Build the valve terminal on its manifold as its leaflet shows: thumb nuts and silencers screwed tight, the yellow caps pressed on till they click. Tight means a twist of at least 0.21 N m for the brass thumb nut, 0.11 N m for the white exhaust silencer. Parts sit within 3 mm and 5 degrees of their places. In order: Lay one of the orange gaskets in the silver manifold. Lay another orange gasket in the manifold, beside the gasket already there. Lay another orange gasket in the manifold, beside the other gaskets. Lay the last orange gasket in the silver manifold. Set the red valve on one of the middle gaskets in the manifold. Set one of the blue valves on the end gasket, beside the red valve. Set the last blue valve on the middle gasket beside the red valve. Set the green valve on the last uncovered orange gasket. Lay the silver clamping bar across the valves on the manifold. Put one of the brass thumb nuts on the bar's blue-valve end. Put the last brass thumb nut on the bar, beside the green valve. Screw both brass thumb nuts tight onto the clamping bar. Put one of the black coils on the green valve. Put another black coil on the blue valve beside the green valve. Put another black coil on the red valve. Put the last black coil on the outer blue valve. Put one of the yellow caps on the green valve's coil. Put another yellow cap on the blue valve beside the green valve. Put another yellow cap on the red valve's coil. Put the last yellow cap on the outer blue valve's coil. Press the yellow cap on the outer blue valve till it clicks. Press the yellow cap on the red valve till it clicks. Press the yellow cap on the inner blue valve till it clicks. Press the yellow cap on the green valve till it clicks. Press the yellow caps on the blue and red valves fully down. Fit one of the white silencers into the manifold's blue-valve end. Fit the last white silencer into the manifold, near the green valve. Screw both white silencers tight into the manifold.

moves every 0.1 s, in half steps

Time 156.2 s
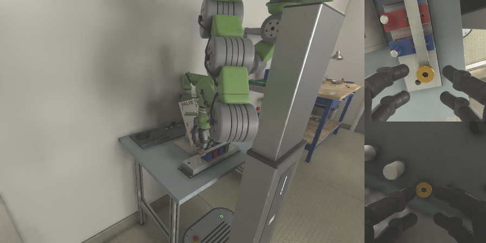C523 R514619562500600500465500406019t518482647i518517646m482518646r482482646e569546508 L529605426500600500545500411039t519528646i518473647m482473646r482528647e536544350

R503512500
R503536503
R503550503
R502550501
R503544500
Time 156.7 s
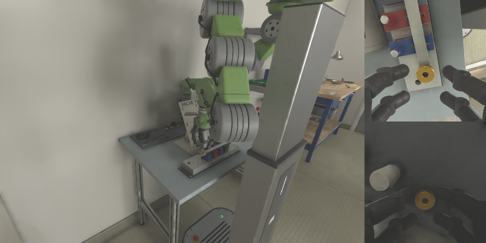C523 R514630563500600500465500406019t518482647i518517646m482518646r482482646e567544511 L529605426500600500545500411039t519528646i518473647m482473646r482528647e536544350

R501532498
R501518498
hold
hold
hold
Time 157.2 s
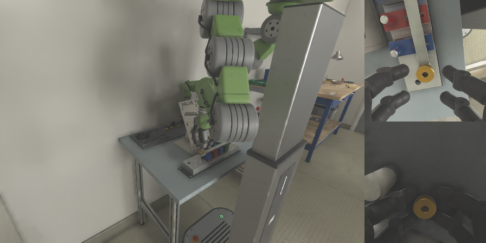C523 R514633563500600500465500406019t518482647i518517646m482518646r482482646e566544512 L529605426500600500545500411039t519528646i518473647m482473646r482528647e536544350

hold
R501500498
Rt500505500i500496500m500496500r500504500 Lt500495500i500505500m500504500r500495500
hold
Rt500505500r500504500 Li500505500m500504500r500495500
Rt500505500i500496500m500496500r500505500 Lt500495500i500506500m500504500r500495500
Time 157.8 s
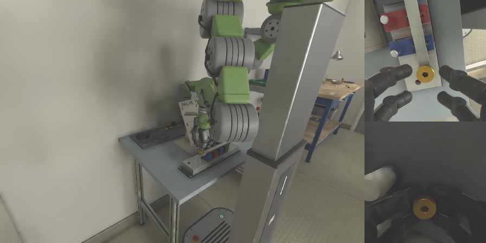C523 R514634563500600500465500406012t518486647i518515646m482515646r482485646e566544512 L529605426500600500545500411031t519523646i518476647m482476646r482524647e536544350

Rt500505500i500496500m500496500 Lm500504500r500495500
Rt500505500r500505500 Lt500499500i500501500m500501500r500499500
Rt500505500i500496500m500496500r500505500 Lt500496499i500507498m500507499r500492498
Rt500505500i500496500m500496500r500505500 Lt500499500i500501500m500501500r500499500
Ri500496500m500496500r500505500 Lt500496499i500507498m500506499r500493498
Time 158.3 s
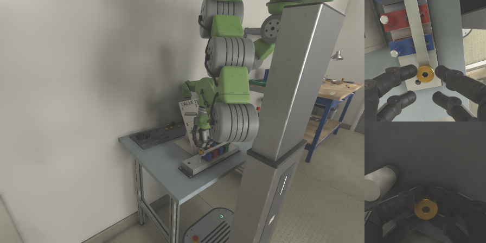C523 R514634563500600500465500406001t519493647i518510647m482510647r482491647e566544512 L529605426500600500545500411019t519518646i518483646m482482646r482517646e536544350

Ri500501500m500495500r500500499 Lt500500501i500498501m500499501r500502501
Rm500494500
Rt500505497i500493497m500493497r500507497 Lm500498501
R503500500t500511494i500483493m500485492r500517493 Lt500501500
Rt500517491i500475488m500478487r500525488
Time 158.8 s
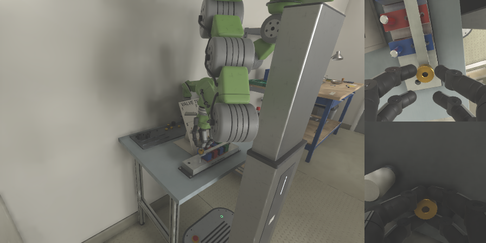C523 R514634563500600500465500406000t519496646i518509646m482506646r482493646e566544512 L529605426500600500545500411020t519518647i518482647m482482647r482518647e536544350

Rt499517491i500476487m500478487r500524487
R500496500m500482489
R501482498
R503460497
R507434488m500482490
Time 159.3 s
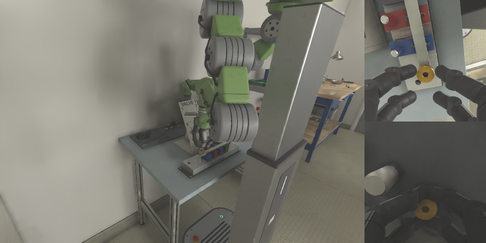C523 R514630563500600500465500406000t520497646i518508646m482503644r482497645e567545510 L529605426500600500545500411021t519519647i518482647m482482647r482518647e536544350

R513410475
R518394463
R522388456
R523386451
R523386451502500501500
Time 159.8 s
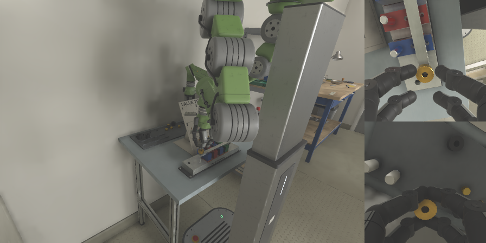C523 R519604554499600501465501406000t520497646i518508646m482503644r482497645e575550500 L529605426500600500545500411021t519519647i518482647m482482647r482518647e536544350

R522386448508498506500
R528388442515494510500
R534396435517486511500
R540404427516474508500e557470438 Le498502499
R548418418516462503500e569458433 Le498504499
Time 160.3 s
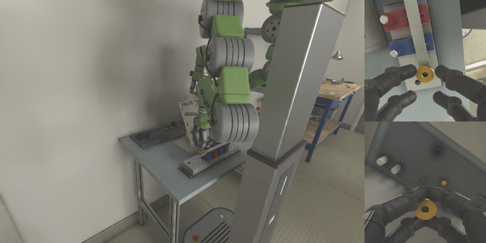C523 R527572537487598515475511404000t520497646i518508646m482503644r482497645e588547485 L529605426500600499545500411021t519519647i518482647m482482647r482518647e536544350

R554434407515448497500
R559458398513434490500
R563484394513420485500
R563510396515412482500
R562530398517410483500e608510458
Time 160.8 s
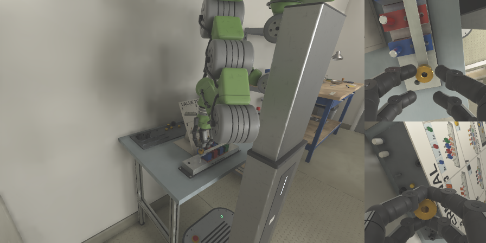C523 R543563509483596520540525412000t520497646i518508646m482503644r482497645e613541467 L529605426500600500545500411021t519519647i518482647m482482647r482518647e536545350

R560548404517408483500e603526477 Le501496498
R556560408514406478500e593528497
R551572415508408475500e578522513 Le500492497
R547584419500408472500e562524523
R543588424498408472500e549516528 Le501492498
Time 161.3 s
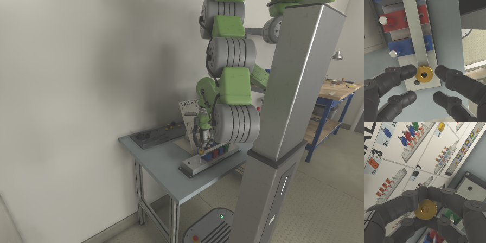C523 R557580484485598517596518478000t520497646i518508646m482503644r482497645e637548467 L530605426500600500545500411021t519519647i518482647m482482647r482518647e536545350

R545594425493410474500e541520532 Le501490498
R542592428488410477500
R539594431485412477500
R534582437486422483500
R530566449491436492500
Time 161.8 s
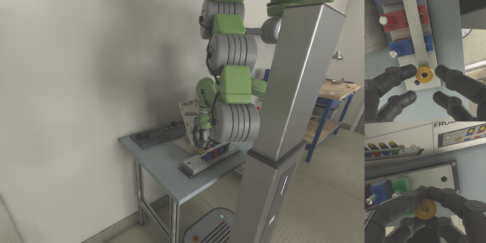C523 R568604465499600502584500554000t520497646i518508646m482503644r482497645e644551476 L530605426500600500545500411021t519519647i518482647m482482647r482518647e536544350

R521544465497458497500
R509520486497482500500
hold
hold
hold
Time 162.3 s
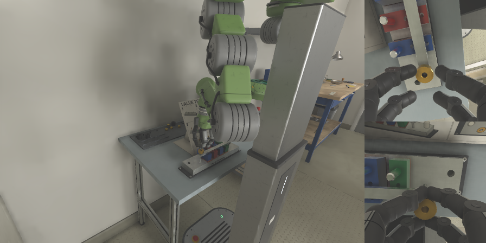C523 R571610461500600500572500569000t520497646i518508646m482503644r482497645e645551481 L529605426500600500545500411021t519519647i518482647m482482647r482518647e536544350

hold
R500500500
L499500502
hold
L499500502
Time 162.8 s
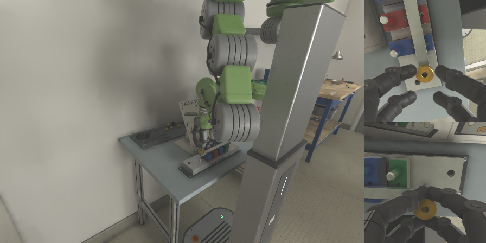C523 R571610461500600500572500569000t520497646i518508646m482503644r482497645e645551481 L529605426500600500545500411021t519519647i518482647m482482647r482518647e536544350

hold
hold
R501506498
R501514498
R500514500
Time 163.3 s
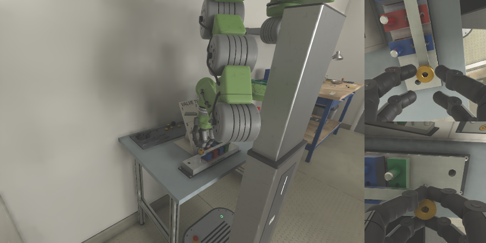C523 R571611460500600500572500569000t520497646i518508646m482503644r482497645e645552481 L529605426500600500545500411021t519519647i518482647m482482647r482518647e536544350

R500510500
hold
R502506501
hold
hold
R502504501
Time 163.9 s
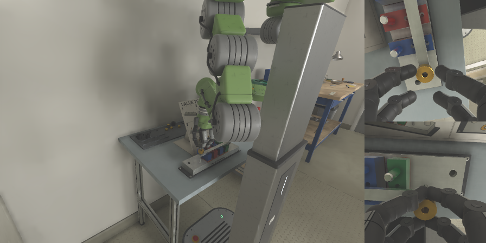C523 R571612460499600500572501569000t520498646i518508646m482503644r482497645e646552481 L529605426500600500545500411021t519519647i518482647m482482647r482518647e536544350

R499504502
R500504500
hold
hold
R503504500
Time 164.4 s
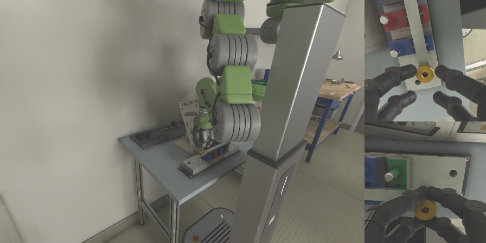C523 R571612460499600500572500569000t520498646i518508646m482503644r482496645e645552481 L529605426500600500545500411021t519519647i518482647m482482647r482518647e536544350

hold
R503504503
hold
R502504504
hold
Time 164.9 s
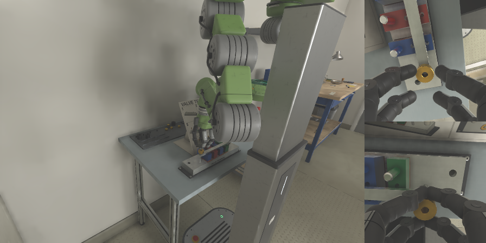C523 R572612460500600500572501569000t520497646i518508646m482503644r482496645e646552481 L529605426500600500545500411021t519519647i518482647m482482647r482518647e536544350

R500504503
R499502502
hold
R500504500
R500506500
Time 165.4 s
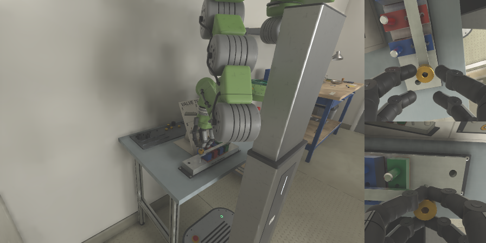C523 R571612460500600500572500569000t520498646i518508646m482503644r482496645e645552481 L529605426500600500545500411021t519519647i518482647m482482647r482518647e536544350

hold
R502504501
hold
hold
R499504502
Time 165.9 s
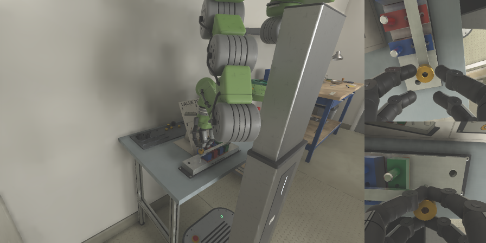C523 R571612460500600500572500569000t520498646i518508646m482503644r482496645e646552481 L529605426500600500545500411021t519519647i518482647m482482647r482518647e536544350

R499502502
hold
R500502500
R501502498
R503502500
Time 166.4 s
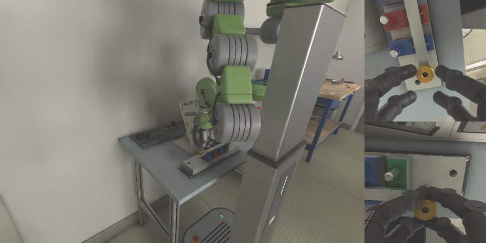C523 R571612460500600500572500569000t520497646i518508646m482503644r482496645e645552481 L529605426500600500545500411021t519519647i518482647m482482647r482518647e536544350

hold
R503502503
hold
R502502504
R499502504
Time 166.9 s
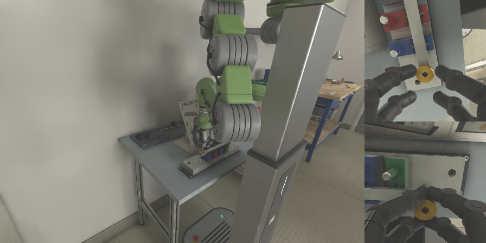C523 R572612460500600500572500569000t520497646i518508646m482503644r482496645e646552481 L529605426500600500545500411021t519519647i518482647m482482647r482518647e536544350

R497502503
R496502502
R496502499
R498504499
R501502498
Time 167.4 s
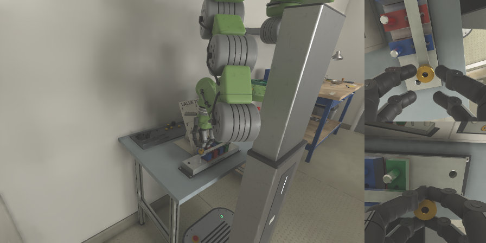C523 R571613460500600500572500569000t520497646i518508646m482503644r482496645e645552481 L529605426500600500545500411021t519519647i518482647m482482647r482518647e536544350

hold
hold
R501506498
R501512498500506500500
R501508498500544500500
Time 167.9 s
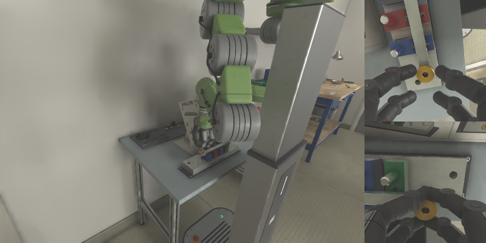C523 R571614461500600500576500564000t520500645i518506645m482503644r482496645e645552481 L529605426500600500545500411021t519519647i518482647m482482647r482518647e536544350

R501502498498586499500
R503500497498606499500i500478488
R501500496500610500500
R500500497500608500500
R500500497498608499500
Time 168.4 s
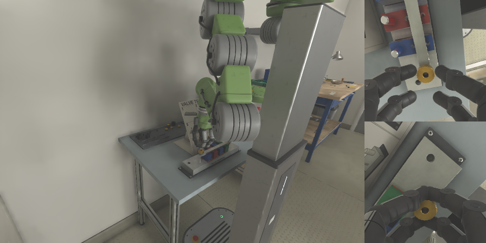C523 R571614461500600500598500482000t520499645i518506645m482502644r482496646e645554481 L529605426500600500545500411021t519519647i518482647m482482647r482518647e536544350

R500500497498610499500
R498500499500610500500
R498500499500608500500
R498500499500610500500
R497500500498610499500
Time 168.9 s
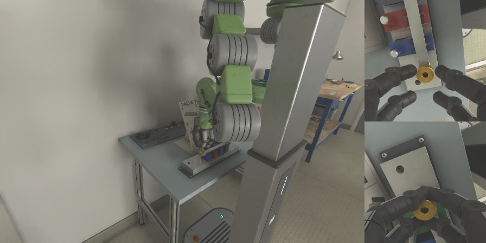C523 R571615461500600500524500403000t520499645i518506645m482502643r482496646e645555481 L529605426500600500545500411021t519519647i518482647m482482647r482518647e536544350

R497500500498608499500
R497500500500606500500
R499500502500608500500
R499500502500608500500
R499500502500608500500
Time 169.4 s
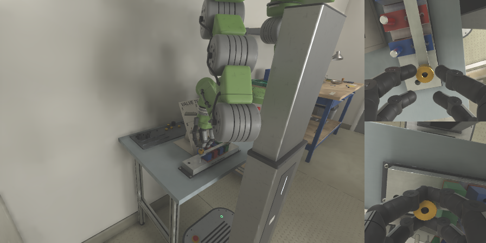C523 R571615461500600500430500429000t520499645i518506645m482502644r482496645e645556480 L529605426500600500545500411021t519519647i518482647m482482647r482518647e536544350

R500500503500608500500
R502500501500608500500
R502500501500608500500
R502500501500600500500
R502498501500562500500
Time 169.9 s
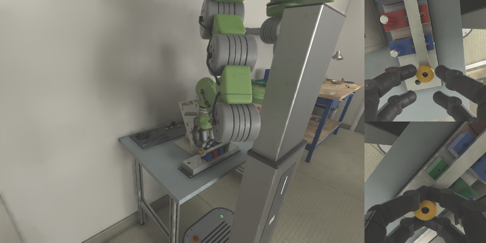C523 R571615461500600500401500517000t520499645i518506645m482502644r482496645e645557480 L529605426500600500545500411021t519519647i518482647m482482647r482518647e536544350

R502498501500522500500
Rm500482490
hold
Rr500521488
Rt499506496i500486492m500490494r500513492
Rt499492500i500501498m500505500r500498498
Rt499483502i500511501m500515503r500487501
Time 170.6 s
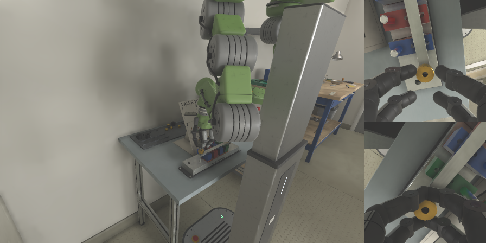C523 R571615461500600500402500521000t520497644i518506645m482503643r482496644e645557481 L529605426500600500545500411021t519519647i518482647m482482647r482518647e536544350

Rt499481503i500514502m500517504r500485502
R499496502t498483502i500514502m500518504r500484503
Rt499494500i500510501r500492501
R500500500t499500500i500502500m500502500r500498500
R500500500500496500500t500503500i500499500 L499506502500502500500
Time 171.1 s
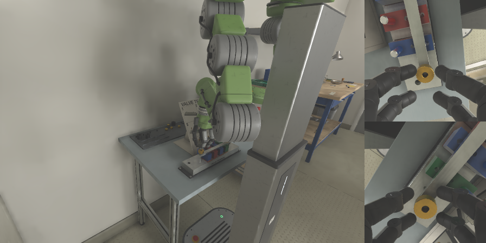C523 R571614461500600500402500521025t518480647i518521647m482521647r482480647e645557480 L529605426500600500545500411021t519519647i518482647m482482647r482518647e536544350

R500502500500484500500m500497499r500501500 L499538502501514498500
R500502497500466500500i500498500 L500566500501534498500
R500502497500434500500m500499500 L500548500500568500500
R500500500500408500500 L500514500500592500500
R499500502500396500500 L500500500500564500500
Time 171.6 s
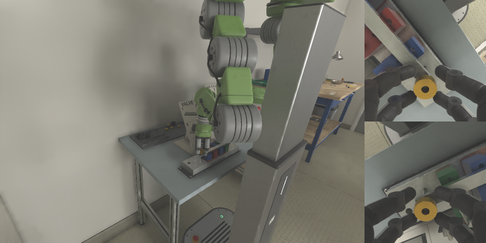C523 R571615460500600500407500464021t518482647i518519647m482519647r482481647e645557481 L529615426500600500493500400021t519519647i518482647m482482647r482518647e537545350

R499500502500392500500 L500500500
R500500500500392500500
R500500500500392500500
R500500500500394500500
R500500500500394500500
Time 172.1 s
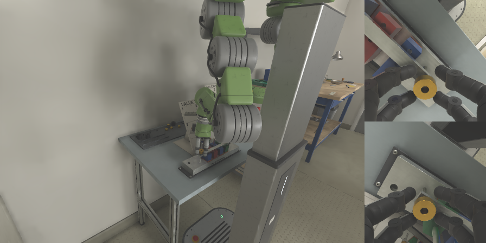C523 R571615460499600500473500404021t518482647i518518647m482519647r482481647e645556481 L529615426500600500490500401021t519519647i518482647m482482647r482518647e537545350

R502500501501392498500
R499500502500392500500
R499500502500394500500
R500500500500394500500
R500500500500392500500
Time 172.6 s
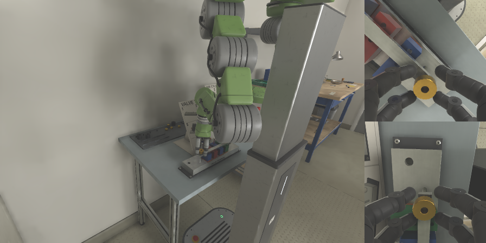C523 R571615460500600500575500434021t518482647i518518647m482519647r482481647e645555480 L529615426500600500490500401021t519519647i518482647m482482647r482518647e537545350

R500500500500392500500
R500500500500394500500
R502500501500392500500
R499498502500392500500
R499498502500394500500
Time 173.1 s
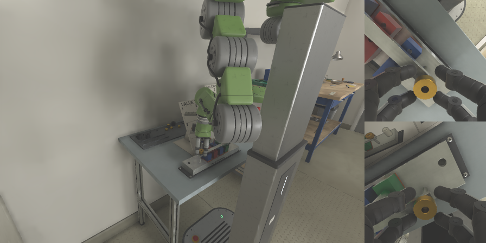C523 R571615460501600500598499521021t518482647i518518647m482519647r482481647e645553480 L529615426500600500490500401021t519519647i518482647m482482647r482518647e537545350

R500500500500394500500
R500500500499392502500
R500500500499392502500
R500500500500402500500
R499500502500440500500
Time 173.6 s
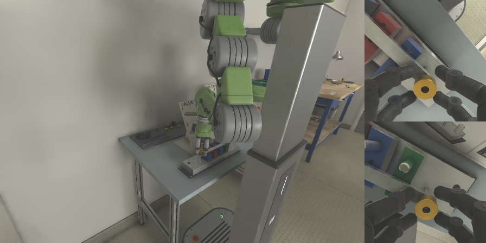C523 R571615460501600500530500595021t518482647i518518647m482519647r482481647e645551481 L529615426500600500490500401021t519519647i518482647m482482647r482518647e537545350

R499500502500478500500
hold
hold
Rt500503500i500497500m500497500r500503500 Lt500497500i500503500m500503500r500497500
Rt500505500i500495500m500495500r500505500 Lt500495500i500506500m500505500r500494500
Ri500495500m500495500 Lt500495500m500506500
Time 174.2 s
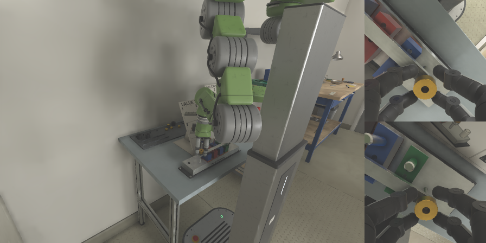C523 R571615460500600500526500596016t518484647i518516647m482517647r482483647e645551481 L529615426500600500490500401017t519516647i518484647m482483647r482516647e537545350

Rt500505500i500495500m500495500r500505500 Lt500495500i500506500m500506500r500494500
Rt500505500i500495500m500495500r500505500 Lt500495500i500506500m500506500r500494500
Rt500505500i500495500m500495500r500505500 Lt500495500i500506500m500506500r500494500
Rt500505500i500495500m500494500r500505500 Lt500495500i500506500m500506500r500494500
Rt501500500i500500499m500499500r500505500 Lt500495500i500501499m500506499r500499499
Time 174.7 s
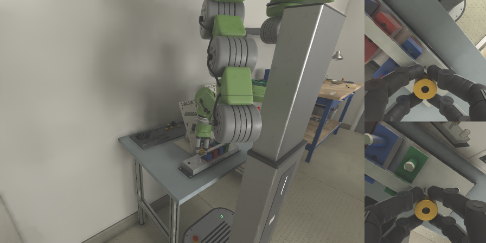C523 R571615460500600500526500596004t518491647i518510647m482510647r482490647e645551481 L529615426500600500490500401002t519509647i518491648m482492647r482509648e537545350

Rr500505500 Lt500498500i500503499m500503499r500497499
Rt500509496i500487495m500487494r500512495 Lt500492496i500515493m500513493r500485493
Rt500516492i500477489m500477488r500520488 Lt500484491i500527486m500524486r500474486
Rt500517492i500475488m500476487r500521487 Lt500479487i500533479m500531480r500468479
R500498500500508500500m500479489 L500498500500508500500t499480488i500532479m500531480r500469480
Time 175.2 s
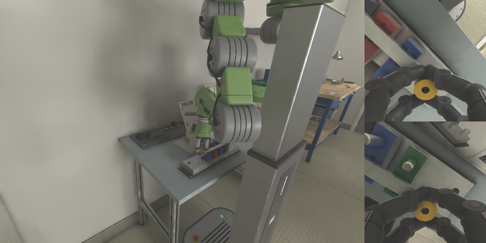C523 R571615461500600500527500596000t520498644i518504645m482503644r482497644e645551481 L529615426500600499489499401000t519505645i518494646m482495645r482505646e537545350

R500498500500548500500t499510495m500483491r500517491 L500498500500548500500i500531480m500530481
R500498497500588500500 L498498499501590498500
R500498497500606500500t498512494i500480489m500481490r500519490 L500498497501608498500r500472482
R500498500500610500500t498514492i500477486m500478486r500522486 L500498500502612501500
R500498500500610500500t498516491i500473484m500475484r500525484 L500498500502612501500
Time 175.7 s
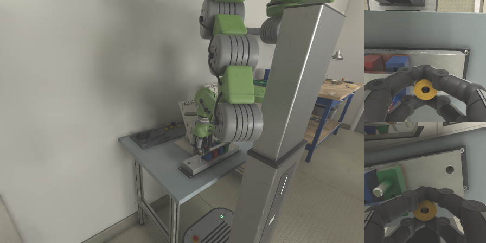C523 R571615461500600500591500541000t520498645i518504645m482502645r482497645e645553480 L529615426500600500416500445000t520502644i518496646m482498644r482504646e538544350

R498498499500612500500t499518489i500472482m500474482r500527482 L498498499500612500500t499484491m500526483
R498498499500612500500m500474483 L498498499500612500500
R500498500500610500500 L500498500500612500500
R500498500500610500500 L500498500499612502500i500531480
R500498500500610500500 L498498499502612501500m500526483
